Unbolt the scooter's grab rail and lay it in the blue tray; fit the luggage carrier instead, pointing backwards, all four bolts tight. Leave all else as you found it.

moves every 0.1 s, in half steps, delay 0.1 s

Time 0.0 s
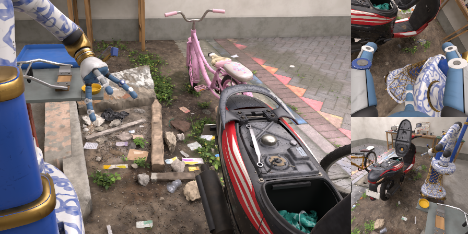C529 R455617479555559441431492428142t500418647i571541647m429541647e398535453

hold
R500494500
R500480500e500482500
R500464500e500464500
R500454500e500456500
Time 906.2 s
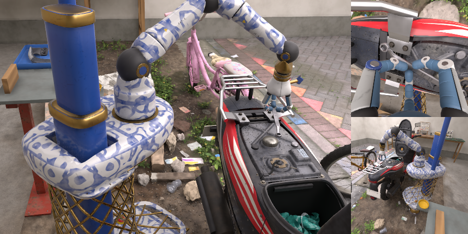C529 R598655545503598519488519403012t500487630i514507632m488505632e528556552

R495496488500504500500
R494498481500506500500
R493500477500508500500
R492500475500508500500
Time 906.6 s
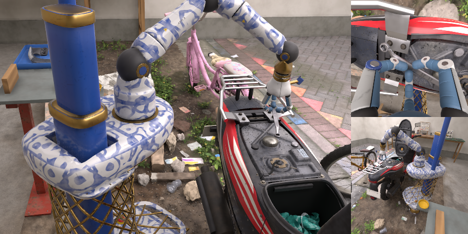C529 R597655542503598519485519403012t500487630i514507632m488505632e528554551

R493500477500508500500
R494502481498506501500e501502502
R495502485498504501500e500504503
Re500502500
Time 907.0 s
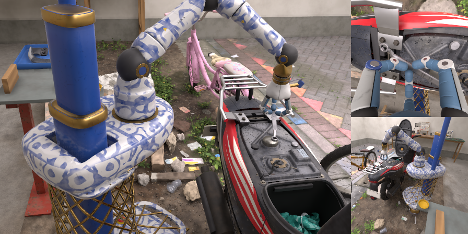C529 R596656537504598519480519404012t500487630i514507632m488505632e528554550

hold
hold
R500500500
hold
hold
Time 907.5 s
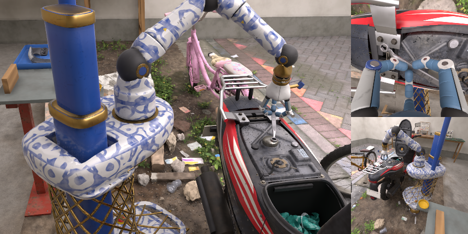C529 R596656537504598519479519404012t500487630i514507632m488505632e528554550

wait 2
R503504497502500499500
R503508495
R506514492
R508518491503502500500
R508516491
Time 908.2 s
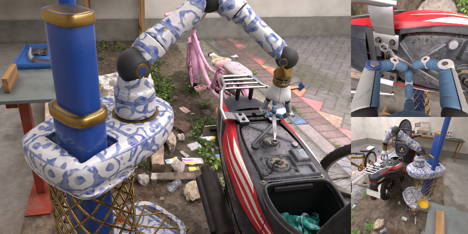C529 R597659535504598520479521404012t500487630i514507632m488505632e530556549

R506512492502500499500
R502510496503500497500
R500512497504500499500
R500508500498500501500
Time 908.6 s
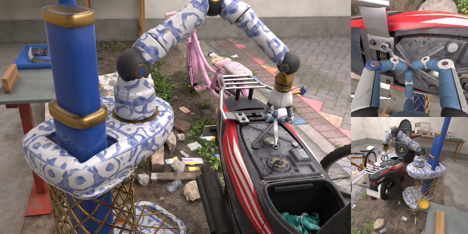C529 R598661534505597522479523405012t500487630i514507632m488505632e532557547

R500504500491500502500
R498500501489500502500
R500498500490500501500
Rm504499497
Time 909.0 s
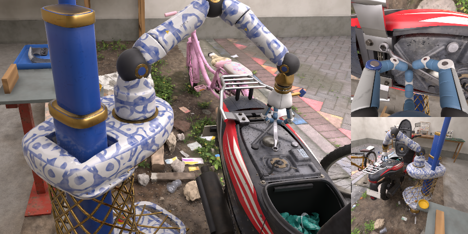C529 R598662534504599516479517404012t500487629i514507632m488506632e531559550

R500498500497500500500
hold
hold
R500500500
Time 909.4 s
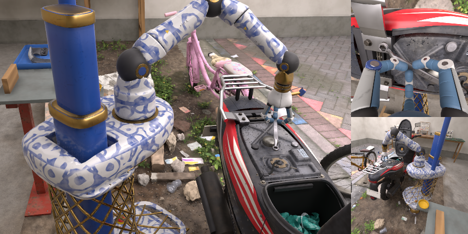C529 R598662534504599515479516404012t500487629i514507632m488506632e531559550

hold
hold
hold
R500500500498496501500
R503500500498494501500
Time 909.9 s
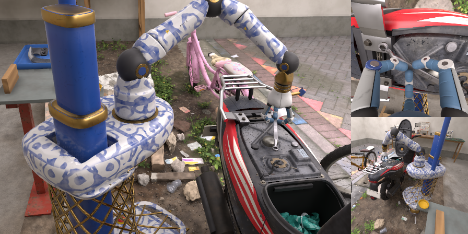C529 R598662534504599515479516403012t500487629i514507632m488506632e531559550

R501500502
R500500503
R501500504500500500500
R501500504
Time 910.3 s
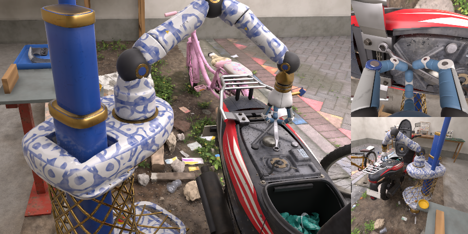C529 R598662535503599515481515403012t500487629i514507632m488506633e531559550

R500500503
R500500503
R503498503498496501500
R505498503497494500500
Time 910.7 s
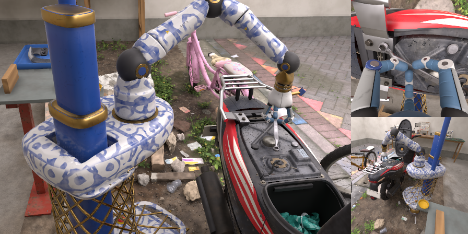C529 R598662535503599515481515403012t500487629i514507632m488506632e531560551

R504500502494494500500
R503500503493494501500
R498500501491502502500
R496500501493510501500
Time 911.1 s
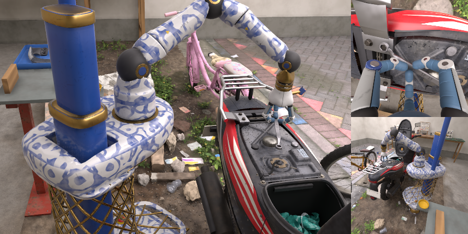C529 R599662535502599511485511402012t500487629i514508632m488506632e531561553

R493500501493514501500
R493500501493512501500t500500501i496498497m505498497
R497500500496502501500
R503500497498492501500
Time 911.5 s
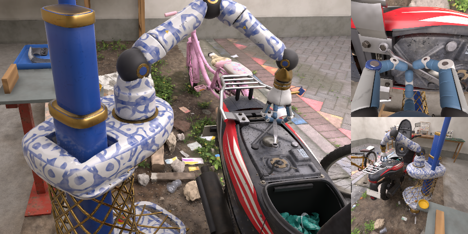C529 R598663536502600506477506403012t500487629i514508632m488506633e530561555

R505500496503492500500
R500500494
R499500496502500499500
hold
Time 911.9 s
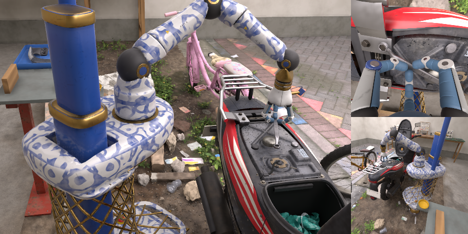C529 R598663535501600508481508402012t500487629i514507632m489505633e530561554

R500498497
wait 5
Rt500499502i496499498m504499497
Rt500496503i499501499m499502499
Rt500492503i503504500m494505500
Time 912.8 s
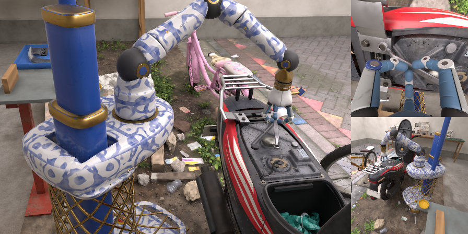C529 R598663535502600508481508402012t500487629i514507633m488505633e530561554

Rt500491503i505504500m493506500
Rt500492503i504504500m493505500
R500500500t500497501i503502500m496503500
Ri501501500m499501500
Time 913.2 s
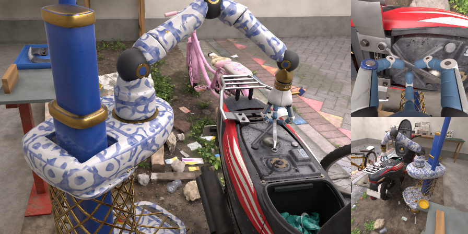C529 R598663535502600508481508402027t500478633i519511633m481511633e530561554

hold
R500496500
R500492500
R499484496
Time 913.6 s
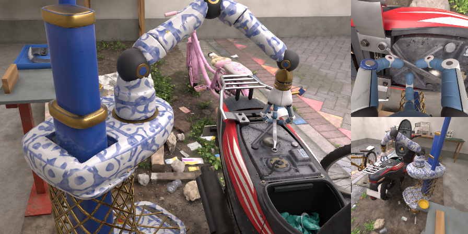C529 R598662535502600508481508402028t500478633i519511633m481511633e530560554

R498478489
R496478471500504500500
R492482448500506500500
R491490426500508500500e510492475
